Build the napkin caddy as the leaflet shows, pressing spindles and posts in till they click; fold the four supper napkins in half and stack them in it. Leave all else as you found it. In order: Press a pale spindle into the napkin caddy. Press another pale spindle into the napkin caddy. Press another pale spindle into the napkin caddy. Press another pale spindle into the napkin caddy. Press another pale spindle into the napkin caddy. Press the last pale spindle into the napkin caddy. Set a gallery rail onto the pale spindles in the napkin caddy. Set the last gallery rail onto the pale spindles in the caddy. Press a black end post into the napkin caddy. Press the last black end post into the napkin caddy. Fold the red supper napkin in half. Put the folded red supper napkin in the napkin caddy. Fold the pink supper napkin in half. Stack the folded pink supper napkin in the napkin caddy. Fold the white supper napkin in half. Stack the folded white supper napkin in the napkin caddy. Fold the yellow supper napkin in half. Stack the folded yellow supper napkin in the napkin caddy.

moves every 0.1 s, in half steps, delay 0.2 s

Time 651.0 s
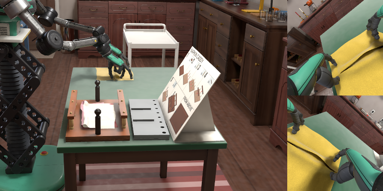C520 R467658754492600504599507511062t513526625i521576625m504632618r490538559l479537555e402599680 L462658801493600495401493489062t511473624i521422625m504369618r490462558l479463555e366593828

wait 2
R509510500 L505510502
R509510500500500500500 L505510502500500500500
R507512501499500498500 L505512502499500498500
R505512502499500498500 L504512503501500497500
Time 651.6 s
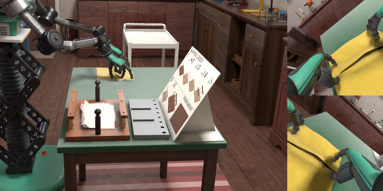C520 R467658754492600504599507511062t513526625i521576625m504632618r490538559l479537555e402599680 L462658801494600495401493489062t511473624i521422625m504369618r490462558l479463555e366593828

R504512500499500498500 L504512503501500497500
R504512500501500497500 L504512503501500497500
R505512502501500497500 L503512501501500497500
R507512501499500498500
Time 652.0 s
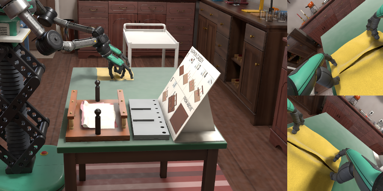C520 R467658754495600504599505511062t513526625i521576625m504632618r490538559l479537555e401600679 L462658801497600495401496489062t511473624i521422625m504369618r490462558l479463555e365594829

R507514501499500498500 L504510503500498500500
L504512503
L505512502500500500500
hold
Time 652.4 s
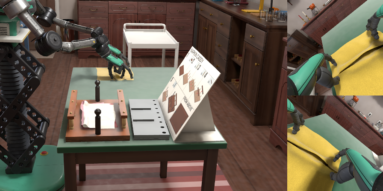C520 R467658754497600505599502511063t512526624i521577625m504632618r490538559l479537555e401600679 L462658801499600495401498489062t511473624i521422625m504369618r490462558l479463555e364594829

hold
L504514504t501501500
Lt501500500
hold
L505514502
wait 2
Lt496527499
Lt496525499
Lt496525499
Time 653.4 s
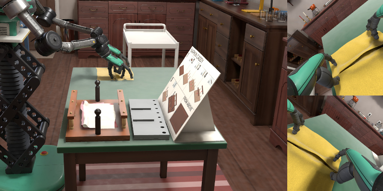C520 R467658754497600505599502511063t512526624i521578625m504632618r490538559l479537555e401600679 L462658801499600496401499489063t511473624i521422625m504369618r490462558l479463555e364594829

Lt499512499
Lt500503500
Lt500498500
Lt500496500
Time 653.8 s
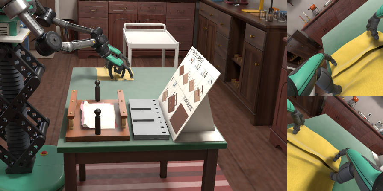C520 R467658754497600505599502511063t512526624i521578625m504632618r490538559l479537555e401600679 L462658801500600495401499489089t507499623i521421625m504369618r490462558l479463555e364594829

hold
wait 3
Rt497477499
hold
hold
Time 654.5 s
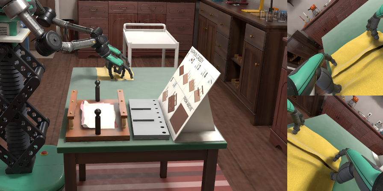C520 R467658754497600505599502511063t512526624i521578625m504632618r490538559l479537555e401600679 L462658801500600495401499489086t507496623i521421625m504369618r490462558l479463555e364594829

Rt499492500
hold
hold
hold
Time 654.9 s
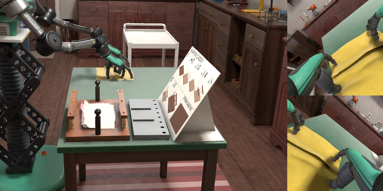C520 R467658754498600505599502511086t509504624i521577625m504632618r490538559l479537555e401600679 L462658801500600495401499489086t507496623i521421625m504369618r490462558l479463555e364594829

hold
R506512499
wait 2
R506506499 L502506504
R504498500 L502500504
R504486500 L502488504
R500478500497500504500 L496476502499500503500
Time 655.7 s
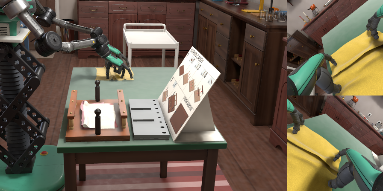C520 R467658753497600504599502511087t509504624i521581625m504632618r490538559l479537555e401600678 L461658801499600495401499489087t507496623i521419626m504369618r490462558l479463555e363594829

R487478500 L484478499500500504500
R477484498 L477486498
R484496499 L484496499
hold
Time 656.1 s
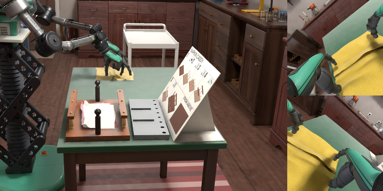C520 R464653753496600504599504511087t509504624i521581625m504632618r490538559l479537555e401600677 L458653801497600496401497489087t507496623i521419626m504369618r490462558l479463555e362592831

hold
R498504501 L500504500
R491504500 L492504497
R481504498 L484504499
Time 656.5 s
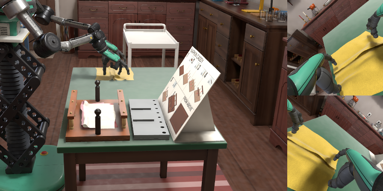C520 R462652753496600503599504511087t509504624i521581625m504632618r490538559l479537555e400601676 L457652801497600496401497489087t507496623i521419626m504369618r490462558l479463555e360592833

R475504499 L477504498
R470506499 L472504498
R468506498501500502500 L470504499499500503500
R465506498 L470506497
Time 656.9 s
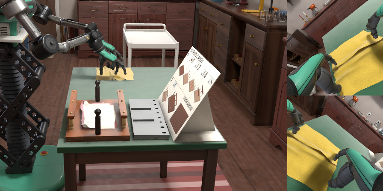C520 R457652752496600504599504511087t509504624i521581625m504632618r490538559l479537555e397603674 L452652800497600496401497489087t507496623i521419626m504369618r490462558l479463555e357591834

R465504498 L468506498
R465504498 L468504498
R465504498 L468504498501500502500
R466506499499500503500 L470504497
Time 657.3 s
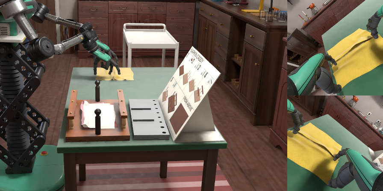C520 R448652751495600504599504511087t509504624i521581625m504632618r490538559l479537555e392605670 L443652799496600495401496489087t507496623i521419626m504369618r490462558l479463555e350588838

R468506498 L470506499499500503500
R467512497e477508476 L470514499
R470518497 L473520500
R477524498 L479522499
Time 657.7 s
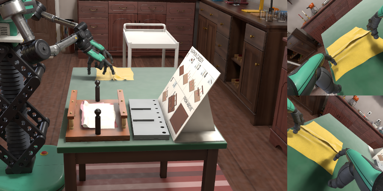C520 R441652750495600504599505511087t509504624i521581625m504632618r490538559l479537555e389607668 L436652799496600495401495489087t507496623i521419626m504369618r490462558l479463555e346586840

R483524497 L485524501
R490520498 L492520502
R496514500 L497516504
R498510501
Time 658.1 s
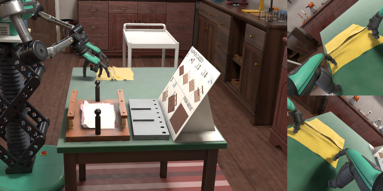C520 R435656750494600504599505511087t509504624i521581625m504632618r490538559l479537555e386608665 L431656798495600495401495489087t507496623i521419626m504369618r490462558l479463555e342585840

hold
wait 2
L503506501
R505508502
L504508503
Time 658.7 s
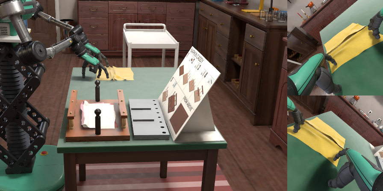C520 R435657750494600504599505511087t509504624i521581625m504632618r490538559l479537555e386608665 L431657798495600495401495489087t507496623i521419626m504369618r490462558l479463555e342585840

R503508501 L505508502
R503508501 L505508502
R503510501 L504508503
R501510502 L503508501
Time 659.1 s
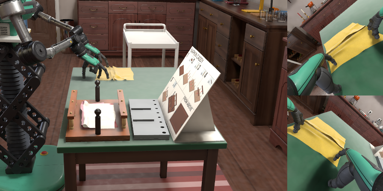C520 R435657750494600504599505511087t509504624i521581625m504632618r490538559l479537555e386608665 L431657798495600495401495489087t507496623i521419626m504369618r490462558l479463555e342586840

R500510500 L501508502
R497512499 L498510501
R495510498 L496510502
R491510500 L494508501
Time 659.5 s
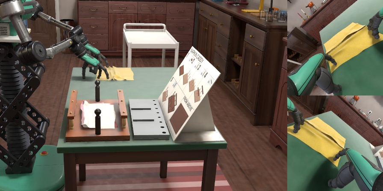C520 R435658750495600504599504511087t509504624i521581625m504632618r490538559l479537555e386608665 L430658798496600495401495489088t507496623i521418626m504369618r490462558l479463555e342586840

R488510499 L491508500
R486510498 L488508499
R484510499 L485508501
R482510500 L484508499
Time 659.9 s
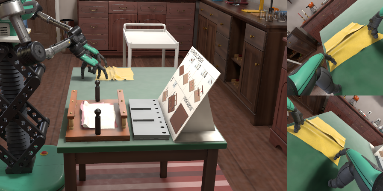C520 R433658749495600504599504511090t509504624i522586625m504632618r490538559l479537555e385608665 L428658798496600495401496489089t507496623i521415626m504369618r490462558l479463555e340585840

R481510498 L484508499
R481510498 L484508499
R481510498 L487510500
R481510498 L487508500
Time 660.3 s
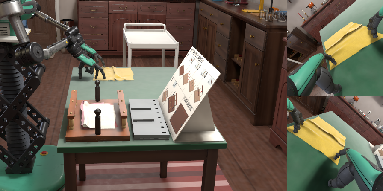C520 R429658749496600504599504511090t509504624i522587625m504632618r490538559l479537555e383609663 L424658798496600495401496489089t507496623i521415626m504369618r490462558l479463555e337583841

R481510498 L484508499
R481510498 L484508499
R481510498 L484508499
R481510498 L484508499
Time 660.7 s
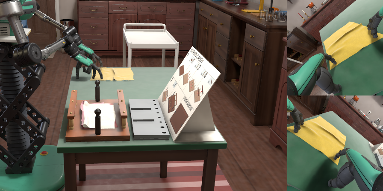C520 R426658749496600504599504511090t509504624i522587625m504632618r490538559l479537555e381609663 L421658797496600495401496489089t507496623i521414626m504369618r490462558l479463555e336582842

R481510498 L484508499
R482510500 L486510498
R484510499 L488508499
R486510498 L488508499
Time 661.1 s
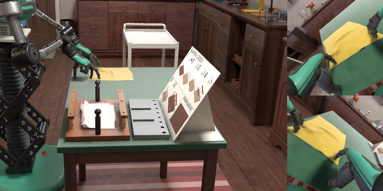C520 R422658748496600504599504511090t509504624i522587625m504632618r490538559l479537555e379610662 L417658797496600495401496489089t507496623i521414626m504369618r490462558l479463555e333580843

R488510499 L491510500
R489508501 L494508501
R491510500 L496508500
L498508501
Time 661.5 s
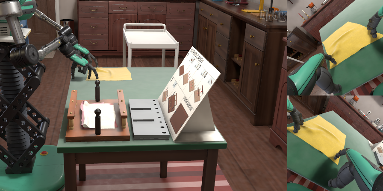C520 R420658748496600504599504511090t509504624i522587625m504632618r490538559l479537555e378610661 L415658797496600495401496489089t507496623i521414626m504369618r490462558l479463555e332579844

R496510500
hold
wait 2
R498502501 L503502501
R500494500 L505496502
